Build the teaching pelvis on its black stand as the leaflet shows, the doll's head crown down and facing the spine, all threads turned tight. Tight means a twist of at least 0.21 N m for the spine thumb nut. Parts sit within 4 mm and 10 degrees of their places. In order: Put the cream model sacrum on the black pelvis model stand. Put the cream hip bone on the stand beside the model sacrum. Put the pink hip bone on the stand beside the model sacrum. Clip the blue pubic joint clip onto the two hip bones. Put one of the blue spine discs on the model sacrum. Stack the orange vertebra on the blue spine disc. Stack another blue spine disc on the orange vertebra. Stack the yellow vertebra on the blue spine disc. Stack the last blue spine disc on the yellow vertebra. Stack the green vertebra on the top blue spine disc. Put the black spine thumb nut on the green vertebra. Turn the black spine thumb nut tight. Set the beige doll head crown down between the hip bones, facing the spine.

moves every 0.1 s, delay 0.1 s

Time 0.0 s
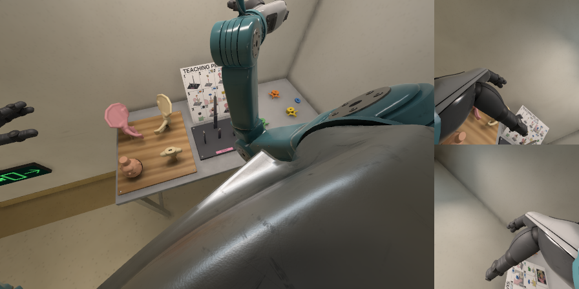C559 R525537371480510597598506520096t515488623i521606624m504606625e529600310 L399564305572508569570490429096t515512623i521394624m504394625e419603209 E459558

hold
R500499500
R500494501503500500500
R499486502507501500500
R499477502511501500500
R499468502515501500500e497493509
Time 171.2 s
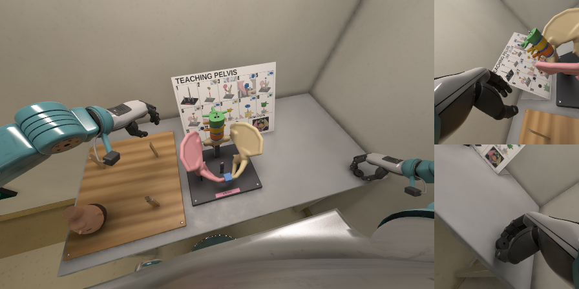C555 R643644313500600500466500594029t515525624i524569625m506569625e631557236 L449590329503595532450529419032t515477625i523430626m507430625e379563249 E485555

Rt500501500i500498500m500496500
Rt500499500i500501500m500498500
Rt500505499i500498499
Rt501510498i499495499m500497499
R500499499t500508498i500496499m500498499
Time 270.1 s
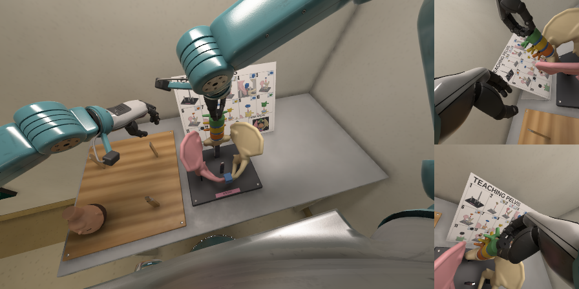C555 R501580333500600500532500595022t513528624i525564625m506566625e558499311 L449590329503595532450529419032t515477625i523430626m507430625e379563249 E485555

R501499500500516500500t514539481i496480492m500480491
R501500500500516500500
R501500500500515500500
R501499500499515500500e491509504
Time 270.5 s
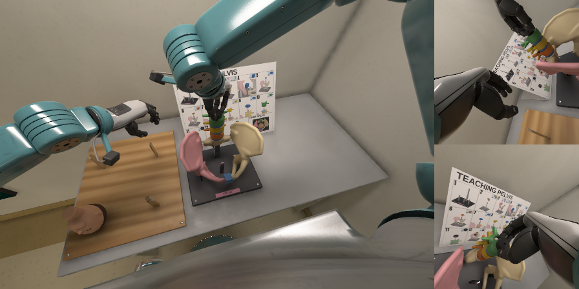C555 R501580333500600500551500586022t512528624i526563625m507567625e553500311 L449590329503595532450529419032t515477625i523430626m507430625e379563249 E485555

R501499500499515499500t516540481
R501500500500510500500
hold
Rt517540480m497479490
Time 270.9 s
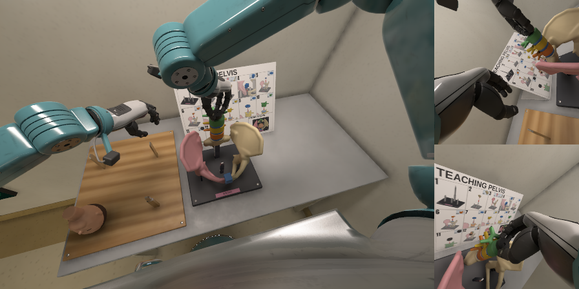C555 R501580333500600500565500576022t511528624i526563625m508567625e550503312 L449590329503595532450529419032t515477625i523430626m507430625e379563249 E485555

hold
R501499500500502500500
R501499500500507500500t518540480i494480491
R501499500500513500500
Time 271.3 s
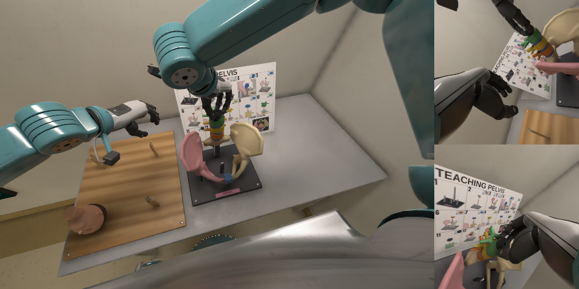C555 R501580333500600500565500576021t512529624i526563625m505566625e550503312 L449590329503595532450529419032t515477625i523430626m507430625e379563249 E485555

R501499499500515500500
R501499499500516500500
R502499499499516500500
R501500499499515500500
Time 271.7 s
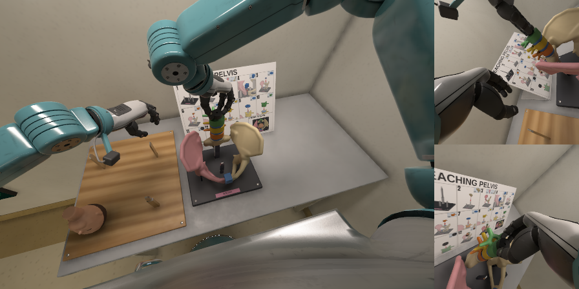C555 R501580333500600500578500563022t514528624i523565625m504566625e547504312 L449590329503595532450529419032t515477625i523430626m507430625e379563249 E485555

R501500499500510499500
hold
hold
Rt513531488i498484495m501485494 Lt500502500i500498500m500498500
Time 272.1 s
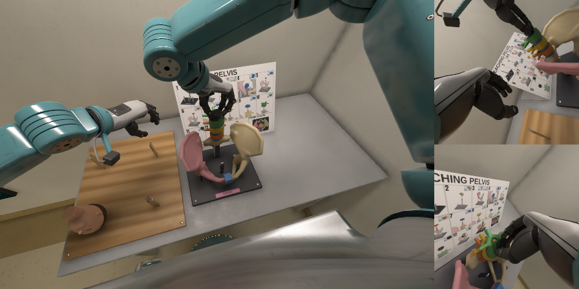C555 R501580333500600500585500553023t514528624i523565625m504566625e545505312 L449590329503595532450529419032t515477625i523430626m507430625e379563249 E485555

Rt505511497i499494498m501495498 Lt500507500i500493500m500492500
Rt500499500i500501500m500501500 Lt500513500i500488500m500487500
Rt500499500i499501500m499501500 Lt500516500i500484500m500484500
Rt501499500i499502500m499501500
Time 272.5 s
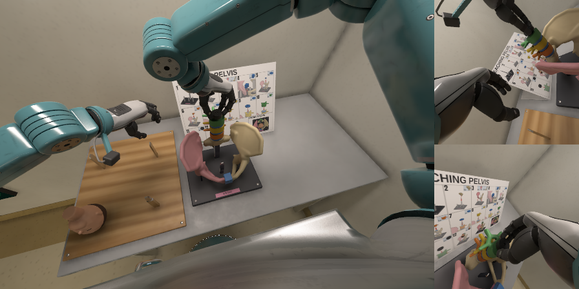C555 R501580333500600500585500552026t512526624i524566625m505567625e545505312 L449590329503595532450529419050t515485625i524421626m507420625e379563249 E485555

Rt501499500i499502500m499502500
Rt501494500i500505500m500506500
Rt502488500i500512500m501511500
Rt502491500i501510500m502508500
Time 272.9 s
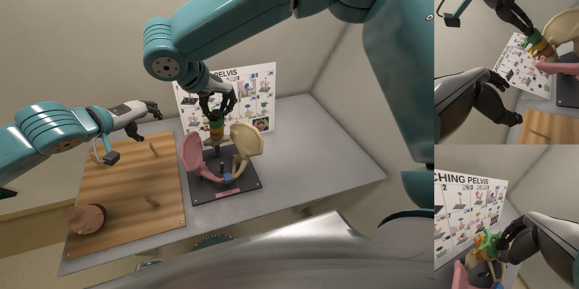C555 R501580333501600500586500551034t513522624i523571625m504571625e545505312 L449590329503595532450529419068t515494625i524412626m507412625e379563249 E485555

Rt501496500i501504500m502504500
hold
hold
R500498499 L499500499
R501491498 L496501496500504500500
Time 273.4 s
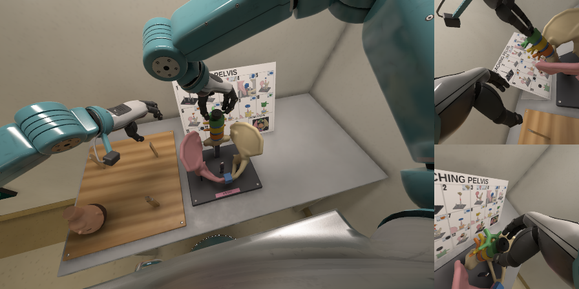C555 R501580333501600500586500551047t515516624i524577625m506578625e545505312 L449590329503595532450529419068t515495625i524411626m507412625e379563249 E485555

R503483496 L492501491499508500500
R503477493499495500500 L487503485497513501500
R503475491499489499500 L483503481496517501500
R506481493499484497500 L481503479496519501500
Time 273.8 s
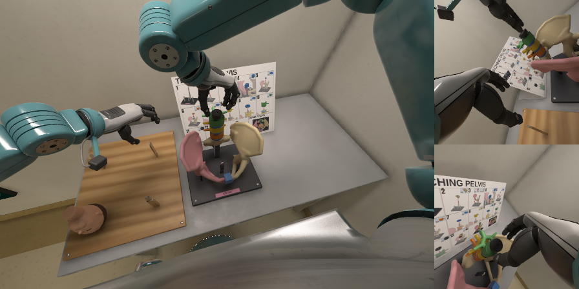C555 R501575332500600500585500552047t515516624i524577625m506578625e547502311 L447591326505595531443528423068t515495625i524411626m507412625e376560244 E485555

R510487497499482497500 L481503479497519501500
R513491499499482497500 L481503479497519501500
R515492500499482497500 L482503479496519501500
R516492500500482497500 L482503479496519502500
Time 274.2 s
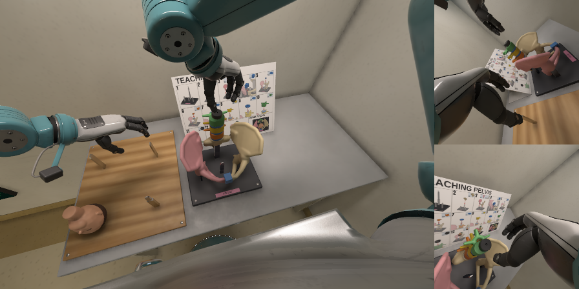C555 R506567329505600499568498573047t515516624i524577625m506578625e555497309 L438593316511597523421523443068t515495625i524411626m507412625e371554234 E485555

R517493500500481497500e527493495 L481503479497520503500
R517493500500481497500e528494494 L481503479497520502500
R518494500500482497500e529497494 L482503478497520502500
R518494501500482497500 L482504478497520503500
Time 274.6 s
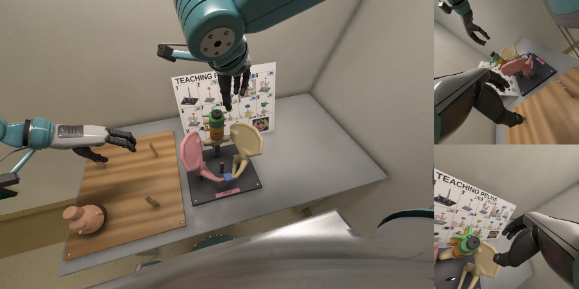C555 R513564329509600501545495589047t515516624i524577625m506578625e566495307 L430594306514598516408519466068t515495625i524411626m507412625e369552230 E485555

R518494501501482497500 L482504478497520504500
R518493501501482497500 L482504479498519504500
R518494500501482497500 L482504479498519504500
R518494501501482497500 L482504478498520504500
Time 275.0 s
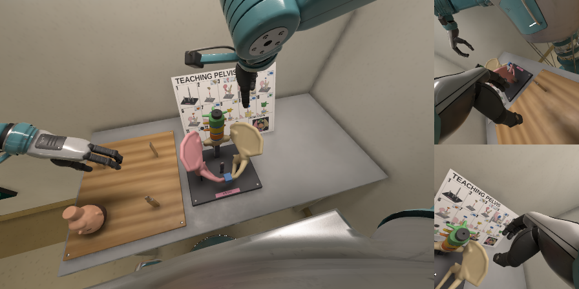C555 R521561330513599505519493598047t515516624i524577625m506578625e580495304 L423595297513599509401514493068t515495625i524411626m507412625e369551228 E485555

R519495501501482497500 L482504478498520504500
R519494501502482498500 L482504479498519504500
R519494501502482498500e539513482 L482505479498519504500
R519494500502482498500 L482505479499519504500
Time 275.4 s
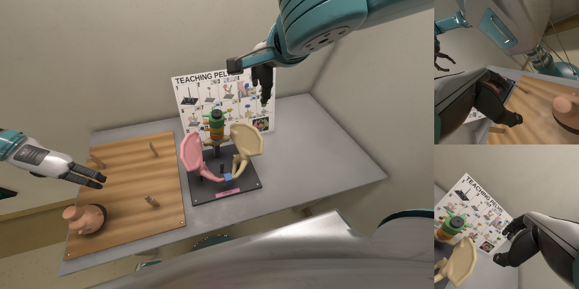C555 R529559330514598511492490599047t515516624i524577625m506578625e596500299 L415597288510599504403509522068t515495625i524411626m507412625e369551227 E485555

R519494500502481498500 L483505479499519504500
R519494501502481498500 L484505479500520504500
R519495501502482498500 L484506480500519504500
R519494501502482498500 L484508482500518504500e499496497
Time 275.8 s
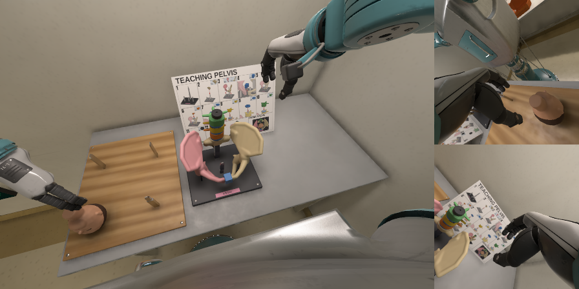C555 R537556330513598518465488593047t515516624i524577625m506578625e612508290 L407599278506600502413504549068t515495625i524411626m507412625e368550225 E485555

R519494501502482498500 L487509486500517504500
R519494501503482498500 L493509492500514503500
R520495501503481499500 L497510497500510502500
R520494501503481499500 L499507500
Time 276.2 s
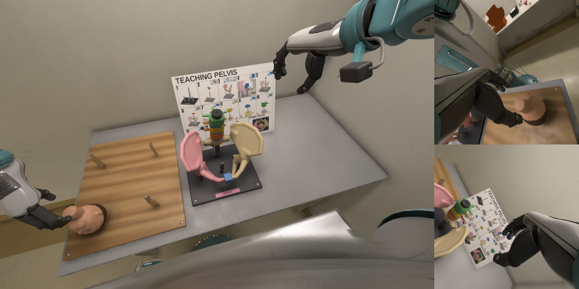C555 R545553331510596524441486580047t515516624i524577625m506578625e624521280 L402602272501600501427500568068t515495625i524411626m507412625e368550225 E485555

R520494501503482499500 L500503501500501501500
R519495501503483499500
R517496501502484499500 L500500500
R513496501502487500500
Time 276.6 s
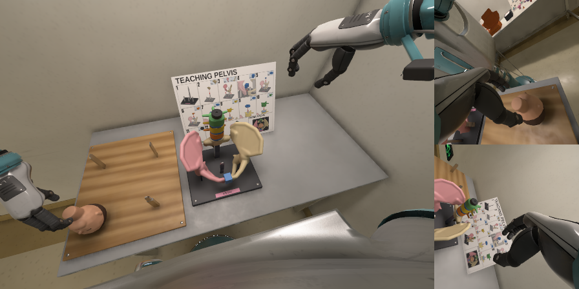C555 R553551331504595531422484560047t515516624i524577625m506578625e630534271 L401604273500600502430499571068t515495625i524411626m507412625e368551226 E485555

R509497501502491500500
hold
R501500500
hold
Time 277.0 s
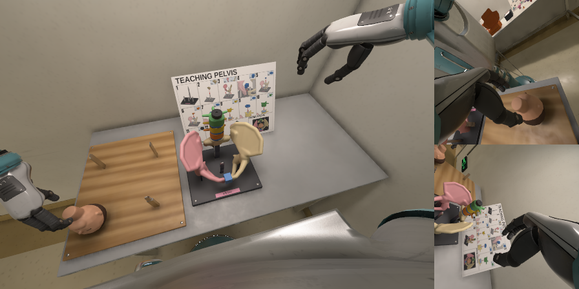C555 R557550332499594533414482548047t515516624i524577625m506578625e631538267 L401604272500600502430499571068t515495625i524411626m507412625e368550225 E485555

hold
R500500500500499500500 L500505501t500495500i500503500m500506500
L500512501t500489500i500509500m500511500
L500518501t500489500i500510500m500512500
L500520501t500497500i500509500m500505500
